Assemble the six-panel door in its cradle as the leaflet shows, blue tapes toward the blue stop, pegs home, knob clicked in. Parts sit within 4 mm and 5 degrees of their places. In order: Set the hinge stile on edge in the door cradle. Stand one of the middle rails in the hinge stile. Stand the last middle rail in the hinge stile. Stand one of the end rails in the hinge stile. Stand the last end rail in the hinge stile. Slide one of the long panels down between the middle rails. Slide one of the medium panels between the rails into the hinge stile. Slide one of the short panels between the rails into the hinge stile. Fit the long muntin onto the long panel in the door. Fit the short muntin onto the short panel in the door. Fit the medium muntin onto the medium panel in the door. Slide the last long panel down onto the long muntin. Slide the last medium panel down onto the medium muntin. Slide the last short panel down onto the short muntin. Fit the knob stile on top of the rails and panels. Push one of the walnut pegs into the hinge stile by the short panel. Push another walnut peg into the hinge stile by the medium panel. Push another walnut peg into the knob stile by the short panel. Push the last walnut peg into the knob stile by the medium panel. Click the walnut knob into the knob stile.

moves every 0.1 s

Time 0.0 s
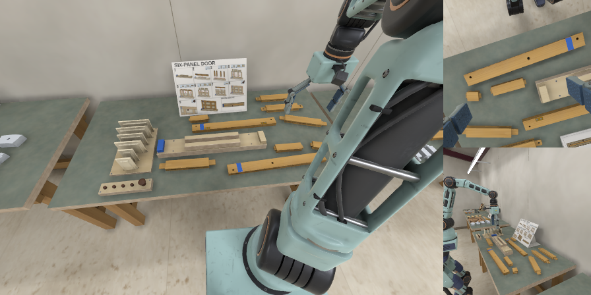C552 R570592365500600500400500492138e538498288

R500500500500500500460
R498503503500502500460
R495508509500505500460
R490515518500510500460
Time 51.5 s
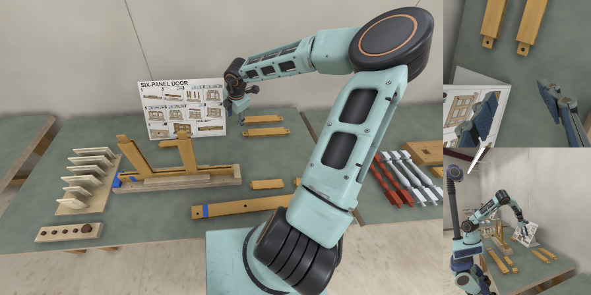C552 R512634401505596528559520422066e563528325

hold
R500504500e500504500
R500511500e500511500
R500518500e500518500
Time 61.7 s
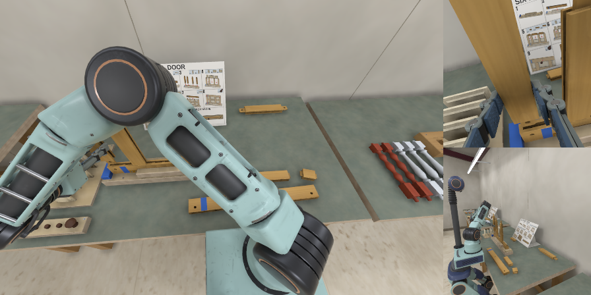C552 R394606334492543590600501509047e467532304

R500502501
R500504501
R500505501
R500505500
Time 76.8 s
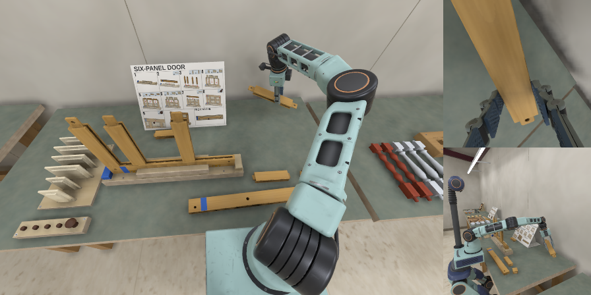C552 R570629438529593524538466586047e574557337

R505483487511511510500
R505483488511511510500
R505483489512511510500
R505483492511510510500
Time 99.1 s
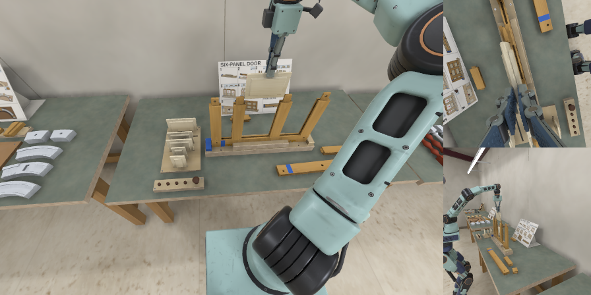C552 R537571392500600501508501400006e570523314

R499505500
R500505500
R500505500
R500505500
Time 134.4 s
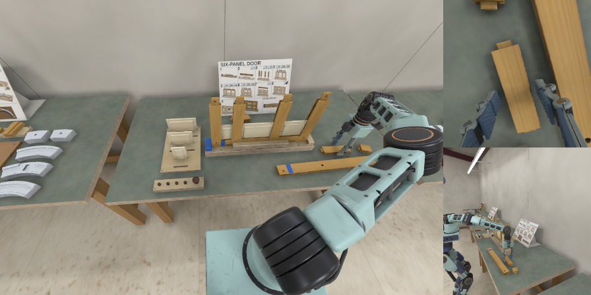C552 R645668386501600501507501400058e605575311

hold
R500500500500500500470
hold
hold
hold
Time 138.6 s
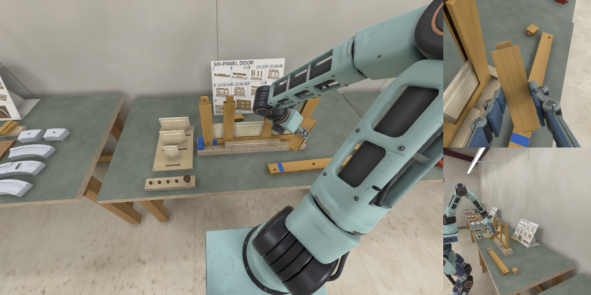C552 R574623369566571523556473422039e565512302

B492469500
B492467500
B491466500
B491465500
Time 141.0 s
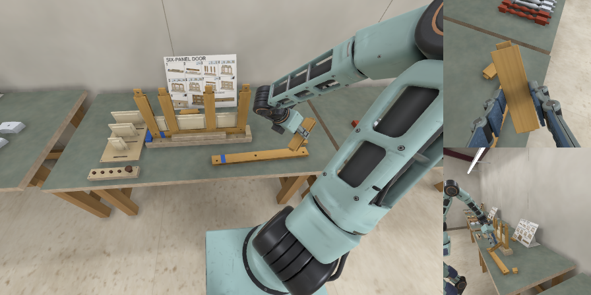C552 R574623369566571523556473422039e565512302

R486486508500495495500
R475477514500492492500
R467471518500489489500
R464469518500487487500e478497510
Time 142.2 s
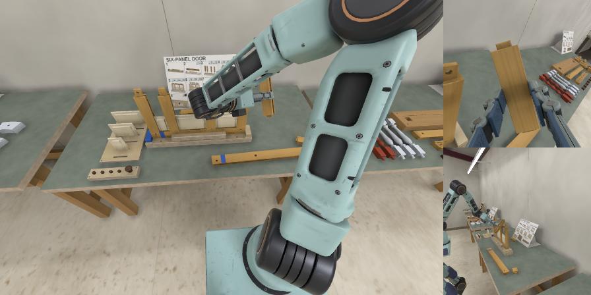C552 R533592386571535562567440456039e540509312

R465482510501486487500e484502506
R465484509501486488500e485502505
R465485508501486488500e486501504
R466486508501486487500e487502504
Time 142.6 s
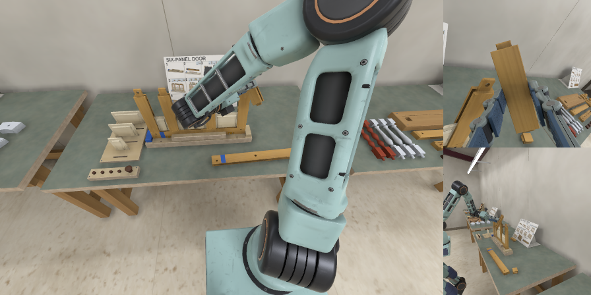C552 R517585390562521576562428469039e533510314

R466488508501486487500e488502503
R466490507500486487500e489501503
R466491506500486488500e490501502
R466492506500486488500e491501502
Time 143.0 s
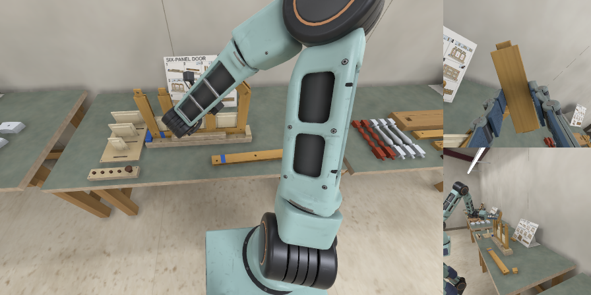C552 R504581392549511586554418480039e528511315

R466494506500486487500
R466496506500486487500
R466498506500486487500
R466499506500486487500
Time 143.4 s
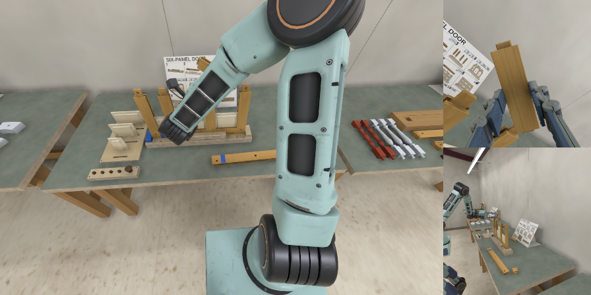C552 R487578395530502595538408490039e524512316

R466502505499486487500
R466505505499486486500
R467508505499487487500
R467511505499487487500
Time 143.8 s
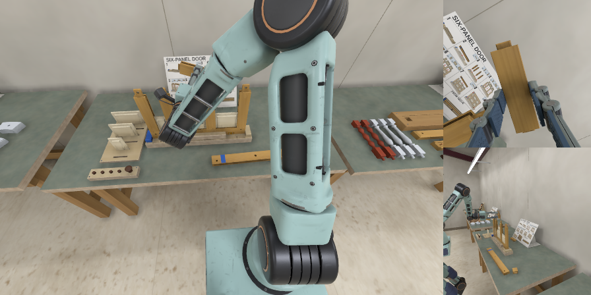C552 R473580398510499599519402497039e520513318

R467515504499487486500e494510511
R472519504500489488500
R480521503500492491500
R488520502499495494500
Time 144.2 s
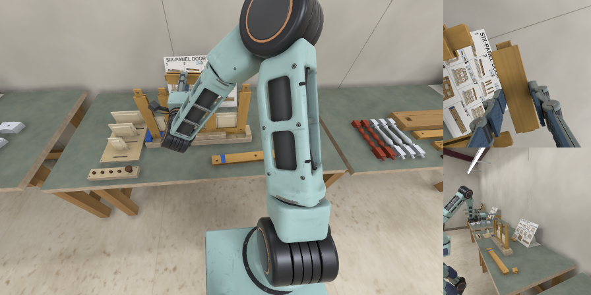C552 R461588399495499600502400499039e517519324

R495516500
R500509500
hold
hold
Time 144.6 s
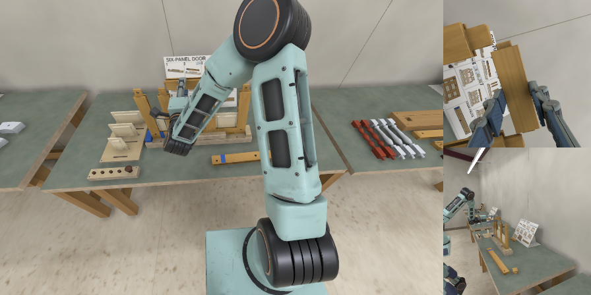C552 R460593400493500600500400500039e516521326

hold
hold
R500500500501499500500
R500502500
R501503500
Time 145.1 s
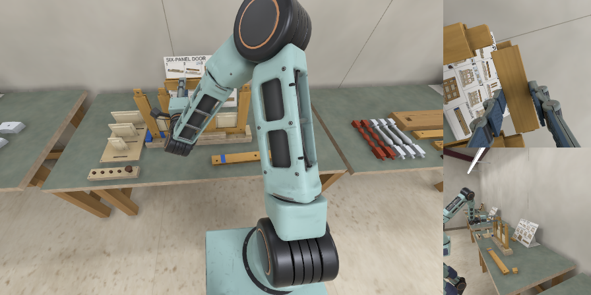C552 R460593400492500600500400500039e516522327

R500503500500500499500
R500503500
R500504500500500499500
R500505500500500499500
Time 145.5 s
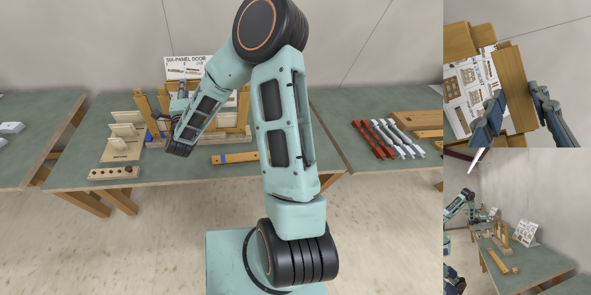C552 R460595400492500600499400500039e515523328

R500505500500500498500
R500505500
R501505500500500499500
R501505500
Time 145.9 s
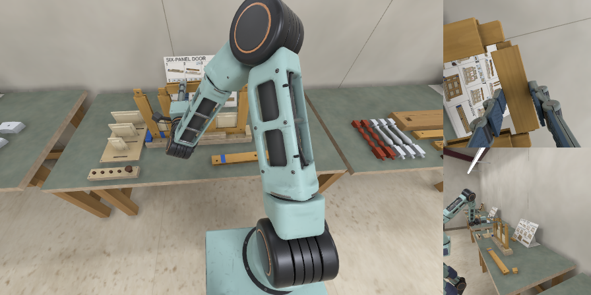C552 R460597400492500600496400500039e514524329

R501505500
R500505500
R499503500
R497501500
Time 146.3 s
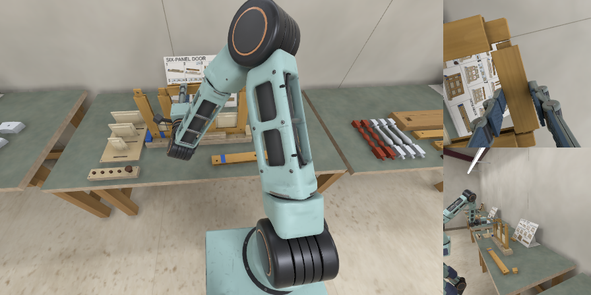C552 R460599400492500600496400500039e514526330

hold
R499501499
R500502499
R500504500
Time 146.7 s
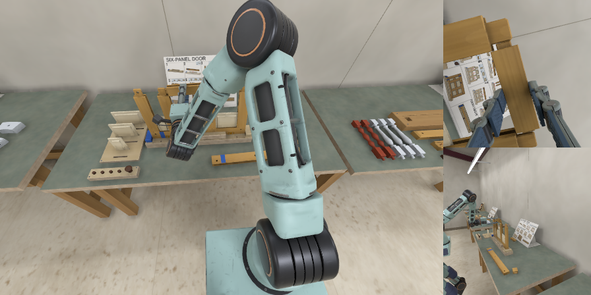C552 R459599399492500600496400500039e513526330

R500505500500500501500
R500505500500500502500
R501505500500500502500
R501506500500500502500
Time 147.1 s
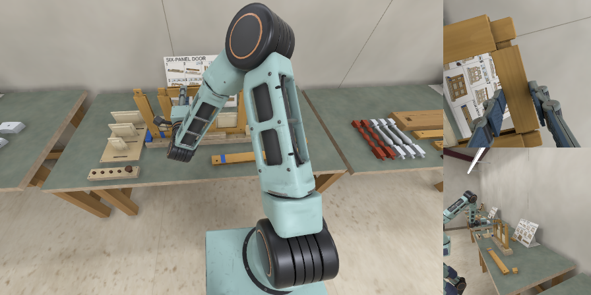C552 R459601399492500600498400500039e513528332

R501505500500500502500
hold
hold
hold
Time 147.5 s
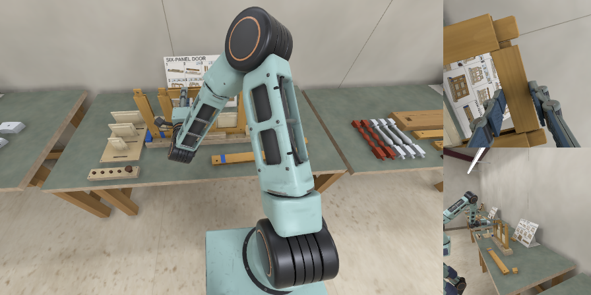C552 R460603400492500600500400500039e513529333

R500507500
R500515500
R500523501
R500528500
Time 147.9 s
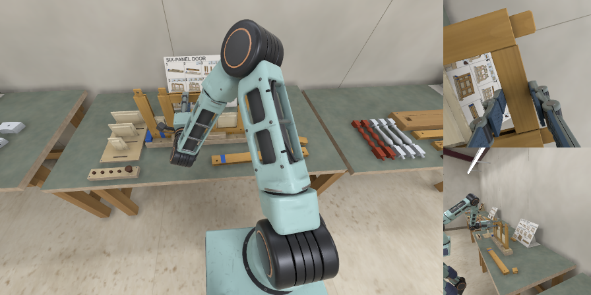C552 R460610400492500600500400500039e511534336

R500529500
R500530500
R500529500
R500527499
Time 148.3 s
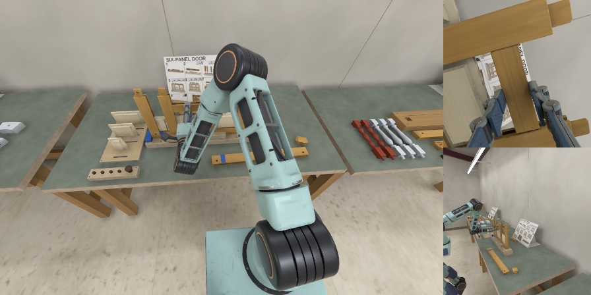C552 R460623400492500600500400500039e506546342

R500520500
R500514500
R500509500
R500506500500500500510
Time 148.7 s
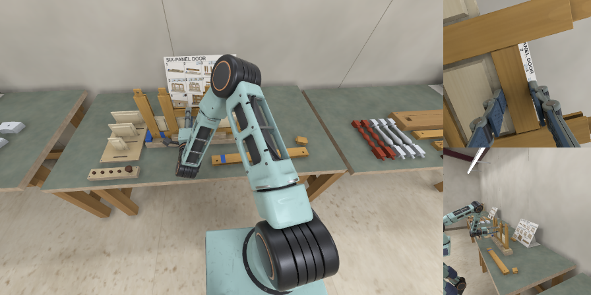C552 R460629400492500600500400500039e504552344

R500502500500500500508
hold
R500498500
hold
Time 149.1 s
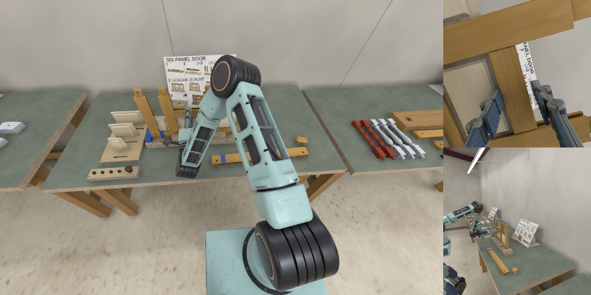C552 R460629400492500600500400500047e504552344

hold
hold
R501499491
R502500482
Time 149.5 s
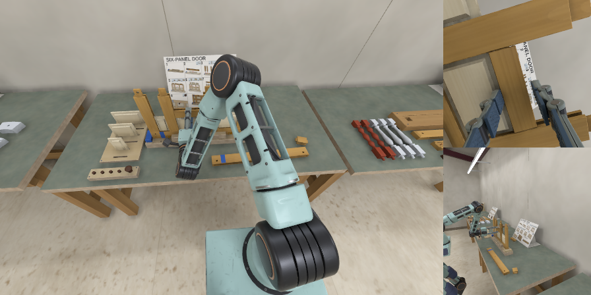C552 R460628397492500600500400500047e504552344

R508504478498500499500
R516510480495501498511e507500502
R529516487491501497500e519496503
R540523493487501495500
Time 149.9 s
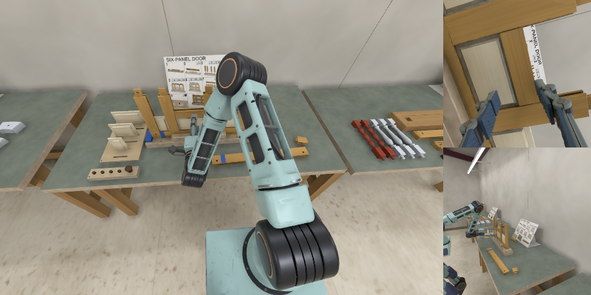C552 R469634390493510599496401510058e508551345

R548524497485501495500
R551523498484501495500
R552520499483501496500
R552518500482502496500
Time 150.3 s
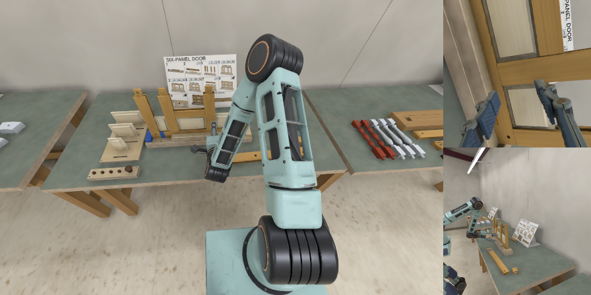C552 R491644389496534594490406534058e524542343

R552515501482502497500
R553513502482502498500
R554511502481502499500
R554510503481502499500
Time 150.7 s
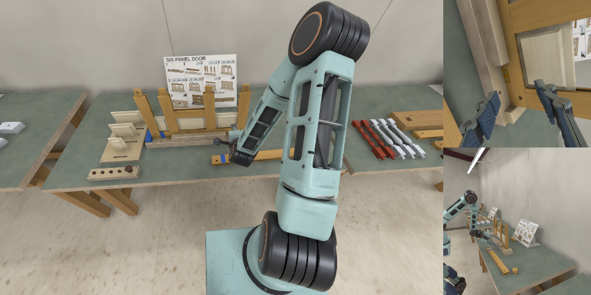C552 R515649390500558581489419558058e540527332

R554509504481502500500
R553508504482502501500
R554507504482503501500
R554506505482504501500
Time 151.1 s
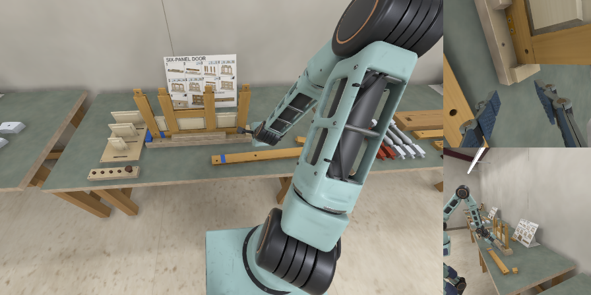C552 R539652392502578563492437577058e551518319

R554505506482504502500
R554505506482505503500
R554505506483506503500
R553505506483506502500
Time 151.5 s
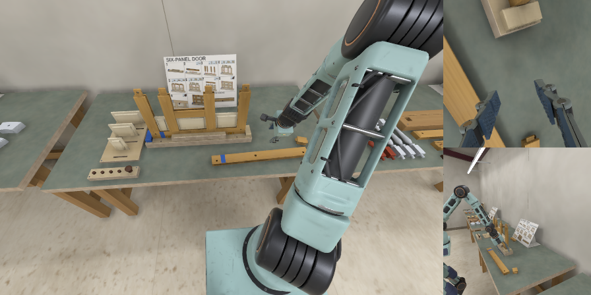C552 R562654395502591541501459591058e553517318

R553505506483506502500
R553506507484507502500
R554507507484508502500
R553508507484508502500
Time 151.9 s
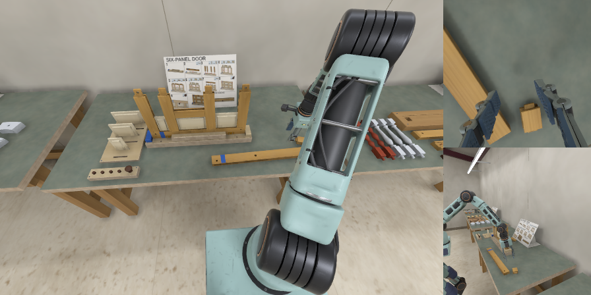C552 R586656398501598517512483598058e554526328

R552509507486508502500
R546510506488508501500
R535508505492506500500
R521506504496503500500
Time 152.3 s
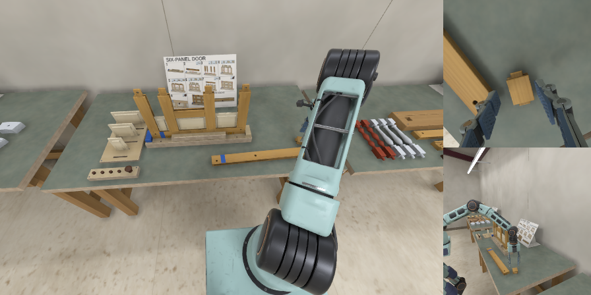C552 R602660400499600502522498598058e560544337

R510503502
R503501501500500499500
hold
hold
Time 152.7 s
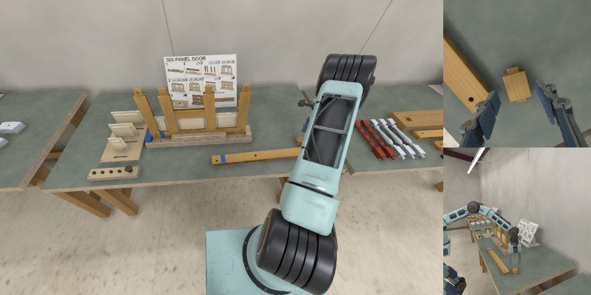C552 R605661401500600500522500597058e562547338

R500505500500500500500
R500510500
R500515500
R500516500
